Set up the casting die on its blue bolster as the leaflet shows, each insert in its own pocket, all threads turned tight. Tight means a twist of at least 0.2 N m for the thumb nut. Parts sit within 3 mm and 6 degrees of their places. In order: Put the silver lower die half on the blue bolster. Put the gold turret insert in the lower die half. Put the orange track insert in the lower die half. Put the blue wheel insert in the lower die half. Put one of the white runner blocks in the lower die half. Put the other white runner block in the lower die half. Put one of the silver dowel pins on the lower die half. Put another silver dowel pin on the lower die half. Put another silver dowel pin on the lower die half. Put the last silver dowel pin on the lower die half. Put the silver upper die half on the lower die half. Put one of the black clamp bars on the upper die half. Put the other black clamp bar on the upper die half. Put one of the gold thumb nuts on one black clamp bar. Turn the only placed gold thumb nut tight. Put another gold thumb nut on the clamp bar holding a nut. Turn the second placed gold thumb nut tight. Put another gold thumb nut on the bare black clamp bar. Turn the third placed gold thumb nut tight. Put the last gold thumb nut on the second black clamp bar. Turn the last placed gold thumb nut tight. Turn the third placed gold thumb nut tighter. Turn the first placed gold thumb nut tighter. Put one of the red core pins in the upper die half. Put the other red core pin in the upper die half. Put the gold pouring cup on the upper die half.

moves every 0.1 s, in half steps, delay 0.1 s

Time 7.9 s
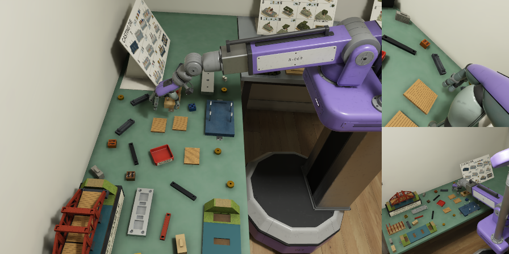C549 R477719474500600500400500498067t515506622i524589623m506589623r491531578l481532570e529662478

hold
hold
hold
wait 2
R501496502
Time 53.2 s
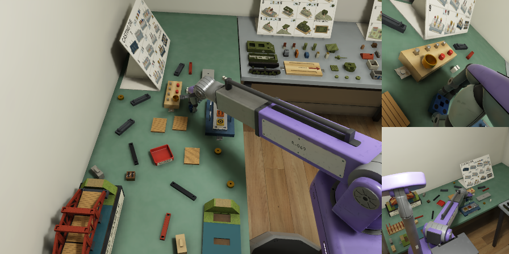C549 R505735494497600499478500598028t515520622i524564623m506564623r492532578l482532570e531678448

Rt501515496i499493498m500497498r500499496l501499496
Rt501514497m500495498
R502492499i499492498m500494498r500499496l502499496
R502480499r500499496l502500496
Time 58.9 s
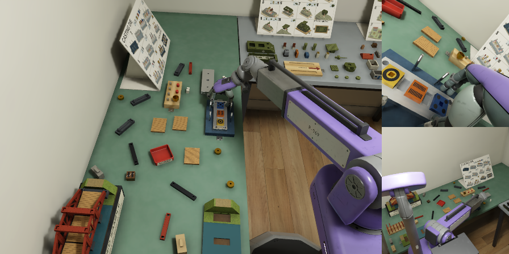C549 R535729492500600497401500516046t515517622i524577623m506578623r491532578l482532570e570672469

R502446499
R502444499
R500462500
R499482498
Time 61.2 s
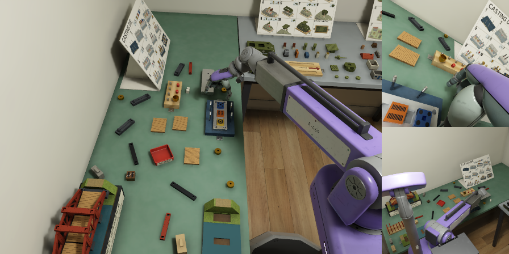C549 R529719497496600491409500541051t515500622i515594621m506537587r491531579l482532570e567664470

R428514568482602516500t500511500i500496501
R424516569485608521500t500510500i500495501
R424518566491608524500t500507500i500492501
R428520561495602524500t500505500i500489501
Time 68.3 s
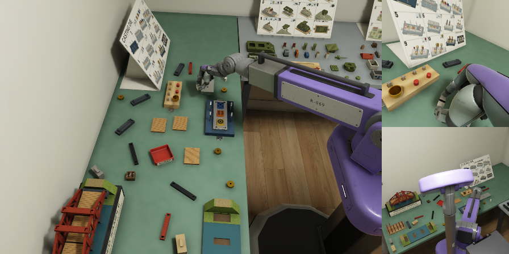C549 R514719512462592487467500594002t515531622i516564622m507533570r492528564l483530556e561668476

B469439501
B469439501
B469438501
B470440501
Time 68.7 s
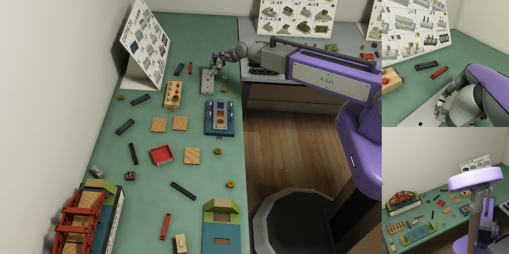C549 R529719538462592486467500594002t515531622i516564622m507533570r492528564l483530556e576668501

B471442501
B472445501
B473446501
B475450501
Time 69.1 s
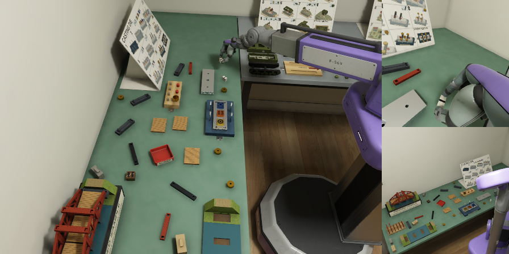C549 R543719562462592486466500594002t515531622i516564622m507533570r492528564l483530556e590668525

B477454500
B480460500
B482464501
B485469501
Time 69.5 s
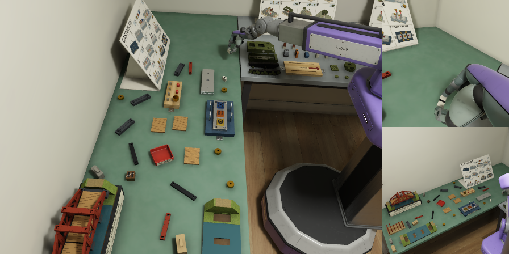C549 R554719581462592486466500594002t515531622i516564622m507533570r492528564l483530556e601668544

B487474500
B490480500
B493486500
B496493500
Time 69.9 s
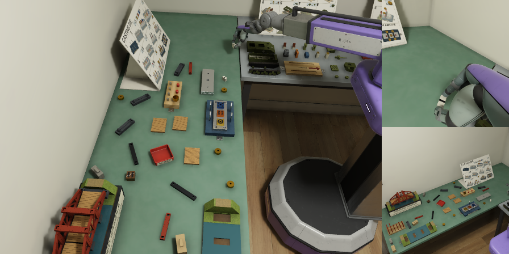C549 R560719592462592486466500594002t515531622i516564622m507533570r492528564l483530556e607668555

Rt502509497i501492498
hold
hold
hold
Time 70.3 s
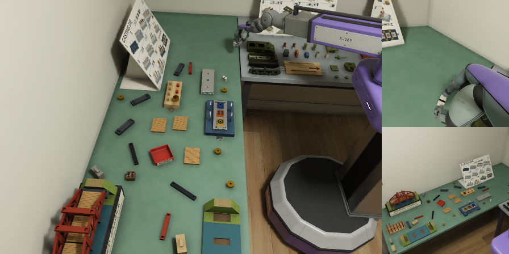C549 R561719593462592486466500594002t516532622i516564622m507533570r492528564l483530556e609668557

R498492484500496500500
R494486465500490500500
R487486442500484500500
R484490425500478500500
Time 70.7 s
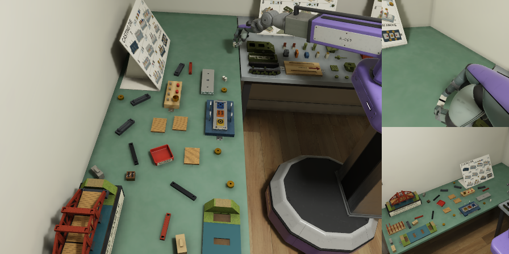C549 R560718590463592485463500593002t516532622i515564622m507533570r492528564l483530556e609667555

R480492405500474500500
R475494389500470500500
R472496379498466501500
R472498374498464501500
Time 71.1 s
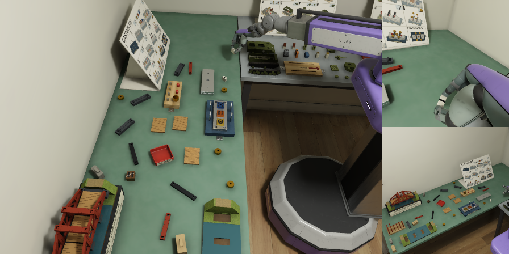C549 R556716573466592480449500586002t516532622i515564622m507533570r492528564l483530556e608666544

R473498373498462501500
R472500371498462501500
R471500370498462501500
R471500370498464501500
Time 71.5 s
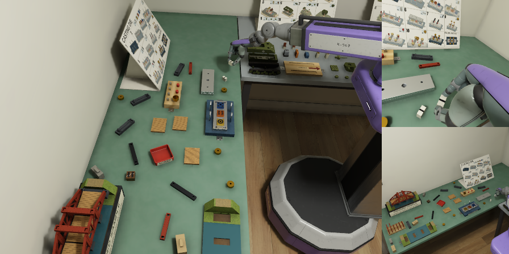C549 R551716548472592472430500571002t516532622i515564622m507533570r492528564l483530556e606665530

R472498371498464501500
R471498370498464501500
R471498370498462501500
R469500371497462500500
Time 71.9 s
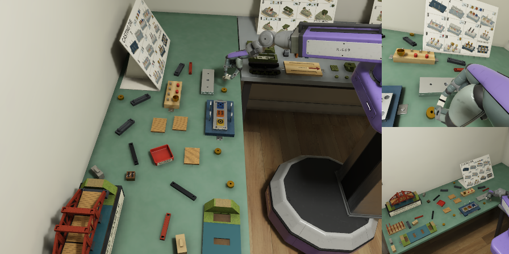C549 R545716522479592467415499552002t516532622i515564622m507533570r492528564l483530556e603665516

R469500371497462500500t500508498
R469502371498464501500
R471506377498466501500
R474514385498468501500
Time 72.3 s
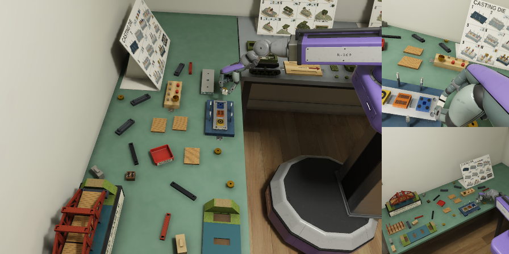C549 R540717497488592463404500529002t516531622i516564622m507533570r492528564l483530556e596665503

R477522402497472500500
R482530421497476500500
R489532448497484500500
R495532474498492501500
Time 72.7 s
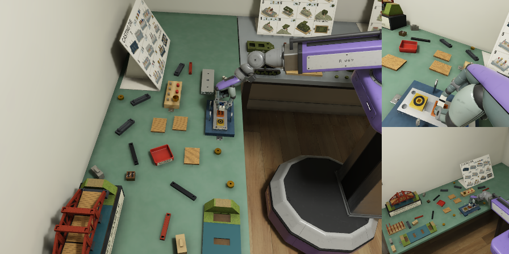C549 R535721477496592461401500511002t516531622i516564622m507533570r492528564l483530556e589669492

R498522491
R499512498
hold
hold
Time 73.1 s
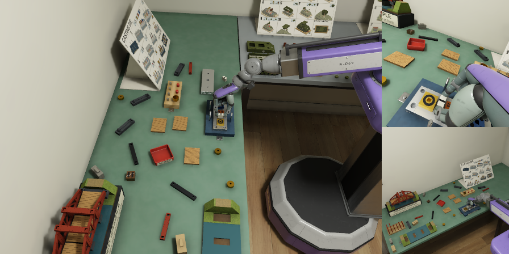C549 R534726473497592460400500507002t516531622i516564622m507533570r492528564l483530556e587673490

hold
hold
hold
R502500503
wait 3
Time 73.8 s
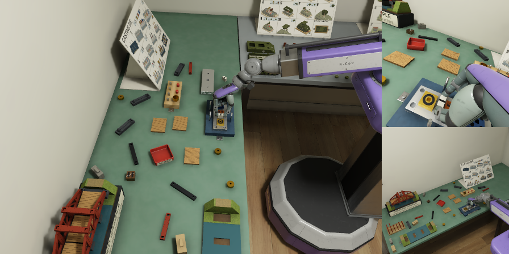C549 R534726474497592460400500507002t516531622i516564622m507533570r492528564l483530556e587674490

R500500500500498503500
R503502500499496506500
R503504500499496506500
R503504500
R500506500
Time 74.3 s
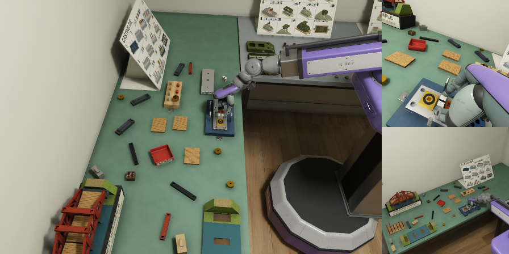C549 R535726473496591460400498505002t516531622i516564622m507533570r492528564l483530556e588675491

R501506502
R501506502t499509497
R501506502
hold
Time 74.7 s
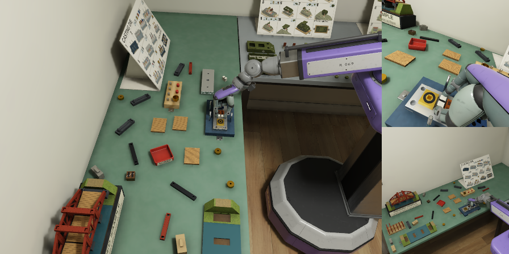C549 R535728473495591460400497505002t516531622i516564622m507533570r492528564l483530556e588676491

hold
hold
Rt500504499i500496500r500500499
Rt500499500i500499500r500500499l500500499
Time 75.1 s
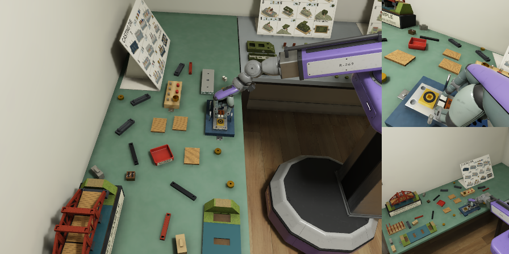C549 R535728473495591460400497505002t515532622i516564622m507533570r492528564l483530556e588676491

Ri500501500r499500500l500500499
Rt500499500r499500500l500500501
Rt500499500i500501500r500500501l500500501
Rt500498500r501500500
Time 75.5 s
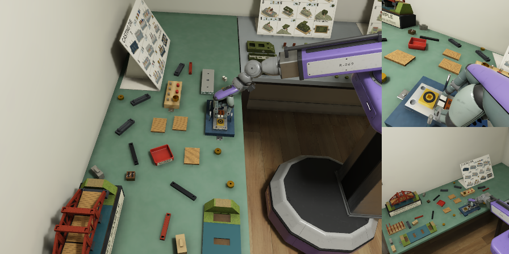C549 R534728474495591460400497505004t515531622i515566623m507533570r492528564l483530556e588676491

Ri500502499
Rt499497500r500500499
Ri500501500
Ri500499500
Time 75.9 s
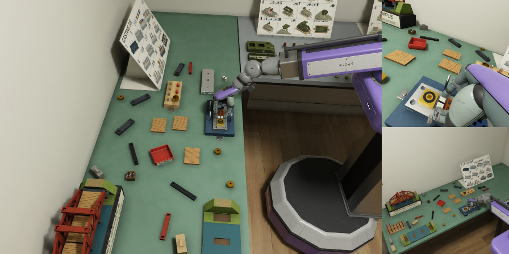C549 R534728473495591460400497505005t515529622i515567622m507533570r493528565l483530556e588676491

R503488500i500498500
R501470502i500497500
R503450515504506499500t500498500i500499500m500500504r500500503l500500502
R508440541514514499500t500497500i500502500m500501505r500499505l500500508
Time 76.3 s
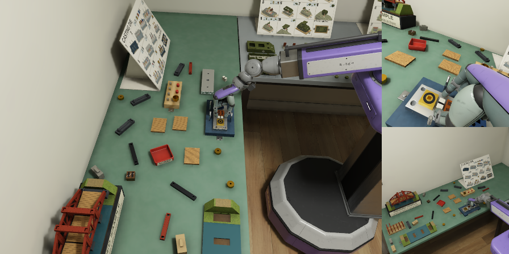C549 R535727473495591460400497505007t515528622i515566622m507533570r492528564l483530556e588674491

R514444572526526495500t500498500i499503500m500502511r499502509l500500507
R516456603537536493500i499504500m500501506r499501506l500501509
R518472621542542489500m500501504r499501504l500501506
R518484631545546484500m499501506r500501503l500501505
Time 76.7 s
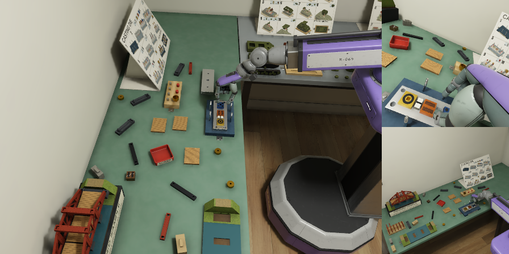C549 R537716486493596475402498520011t515525622i515568623m507534579r492529573l483530564e592663492

R518492636546548481500r500501503l500502504
R515498635546546478500m499501505r500501502l500501502
R515508635544546475500m500501503r500501502l500501502
R514520636543546471500m500501502l500501502
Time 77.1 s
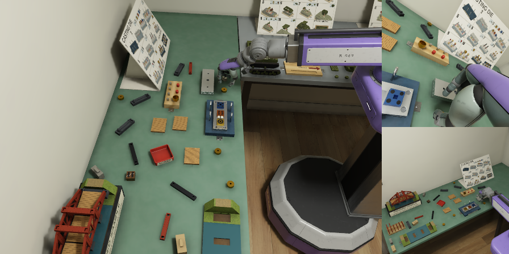C549 R540715513501600504412499548012t515525622i515570622m506535585r492530577l482532569e590659495

R512534623537542470500
R509550603530534473500m500501501
R506560572520524480500l500500501
R507560542513514488500
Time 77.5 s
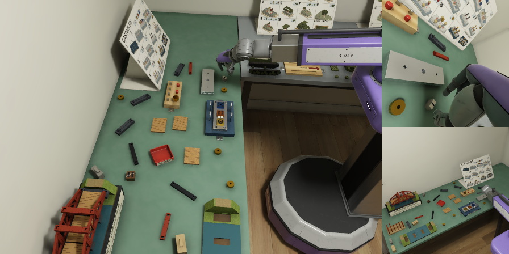C549 R543720538524594523429500570013t515525622i515570623m506536587r492531578l482533570e577666502

R504546519508508494500
R502524506
hold
hold
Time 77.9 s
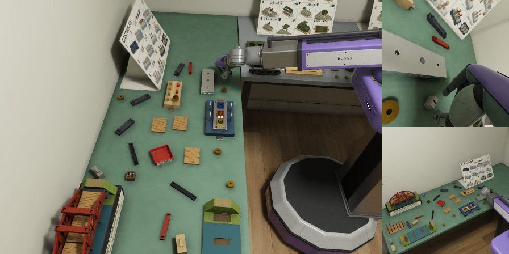C549 R544729543530591527434500575013t515525622i515570623m506536587r492531578l482532571e573675504

hold
R500512500498502501500t500497500i500503500
R501524502498504501500
R501526502
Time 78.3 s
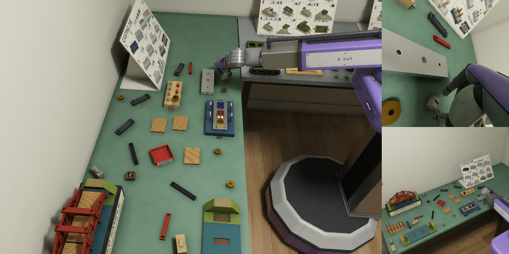C549 R544731543530592526435500576015t515524622i515571623m506536587r492531578l482532571e573676504

R501518502500502500500
R502510499
hold
hold
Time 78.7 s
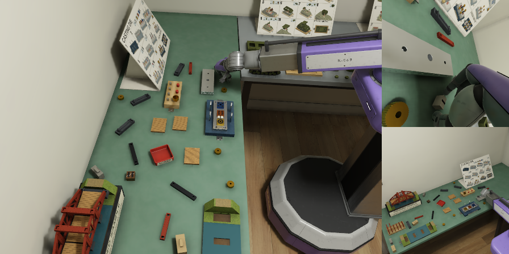C549 R544735543531592526436500577017t515522622i515573623m506537587r492531578l482532571e572679505

hold
Rt500504500i500499500
Rt500505500i500498500
Rt500505500
Rt500504500
Rt500504500
hold
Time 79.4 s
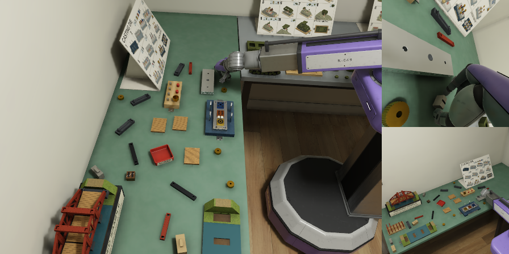C549 R544735543531592526436500577012t515527622i515571623m506536587r492531578l482532571e572679504

Rt500504500
Rt500504500
Ri500504500
Rt500504500
hold
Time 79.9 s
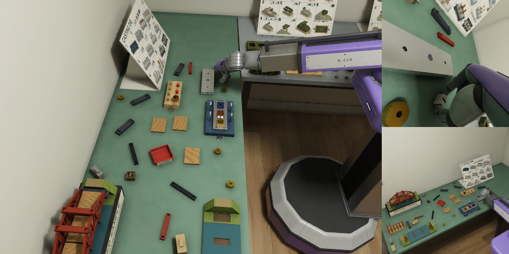C549 R544735543531592526436500577006t515533622i515572623m506537587r492531578l482532571e572679504

Rt500503500i500503500
Rt500503500
hold
Rt500502500
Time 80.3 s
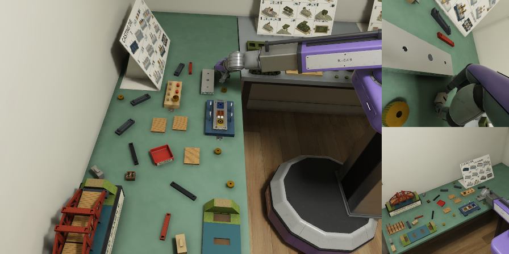C549 R544735543531592526436500577004t515537622i515576623m506537587r492531578l482532571e572679504

Rt500503500
hold
Rt500503500
Rt500503500
Rt500503500
Rt500504500
hold
